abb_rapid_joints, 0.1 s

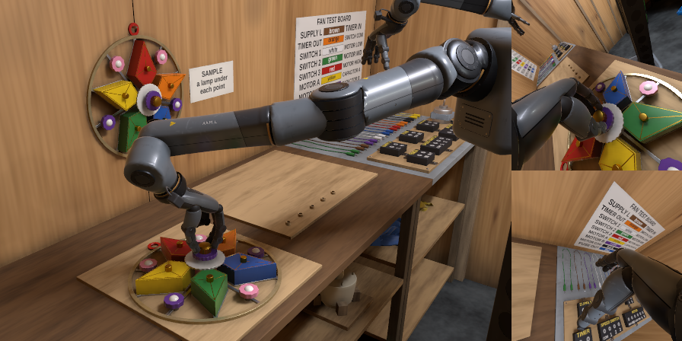R joints 97 38 -68 80 -112 83 -118, 604 53 343, 0 0 -100, 100 0 0, 96, tips 17 -13 122, 29 106 123, 6 107 125, -18 107 121. L joints -38 74 31 47 115 -104 -129, 94 728 85, 0 0 -100, -38 93 0, 22, tips 16 -26 123, 25 -65 125, 6 -65 125, -13 -40 66. Torso joints 673. Base. Camera -774 895 586, 89 -28 -36, -30 -95 0
T_ROB_R: MoveAbsJ [97.2,38.3,-68.1,79.8,-111.6,82.6,-117.6], vmax, fine, tool0;
T_ROB_R: g_MoveTo 96.0;
T_ROB_R: Set_thumb [16.8,-12.7,121.9];
T_ROB_R: Set_index [29.1,106.0,123.5];
T_ROB_R: Set_middle [5.6,107.0,124.6];
T_ROB_R: Set_ring [-18.0,106.8,121.1];
T_ROB_L: MoveAbsJ [-37.6,74.2,31.2,46.9,114.8,-104.0,-129.0], vmax, fine, tool0;
T_ROB_L: g_MoveTo 22.4;
T_ROB_L: Set_thumb [16.4,-26.2,123.2];
T_ROB_L: Set_index [25.2,-65.1,124.8];
T_ROB_L: Set_middle [5.6,-65.0,124.9];
T_ROB_L: Set_ring [-13.1,-40.0,66.3];
Set_torso [672.7];
Set_base [0.0,0.0,0.0];

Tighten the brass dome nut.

T_ROB_R: MoveAbsJ [97.3,38.2,-68.2,79.7,-111.6,82.7,-117.6], vmax, fine, tool0;
T_ROB_L: MoveAbsJ [-36.1,74.1,30.2,45.6,114.0,-104.3,-129.8], vmax, fine, tool0;
T_ROB_L: g_MoveTo 18.6;
T_ROB_L: Set_thumb [17.0,-31.6,121.7];
T_ROB_L: Set_index [25.1,-61.6,123.9];
T_ROB_L: Set_middle [5.6,-61.5,123.4];
T_ROB_L: Set_ring [-13.1,-40.0,66.4];
